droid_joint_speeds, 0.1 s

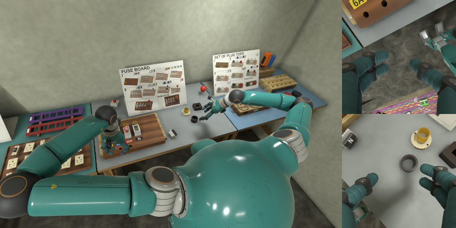R joints 55 76 -51 126 -109 55 -71, 443 -175 111, 40 41 -82, 72 -69 1, 63, tips 0 -41 145, 12 39 147, -12 39 147. L joints 74 103 -63 132 -77 81 -71, 310 340 167, 1 -1 -100, -50 -87 0, 32, tips 0 25 145, 12 -24 147, -12 -24 147. Torso joints 485. Base. Camera -149 305 856, 63 -29 -72, -35 -93 6

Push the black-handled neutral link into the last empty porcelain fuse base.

[0.02, -0.60, -0.13, -0.66, 1.15, -0.40, -2.29, 0.50, 0.000, 0.000, 0.000, 0.000, 0.000, 0.000, 0.000, 0.000, 0.000, -0.20, 0.53, -0.06, -0.34, 0.20, -0.15, -0.15, 0.75, 0.000, 0.000, 0.000, 0.000, 0.000, 0.000, 0.000, 0.000, 0.000, 0.000, 0.000, 0.000, 0.00]
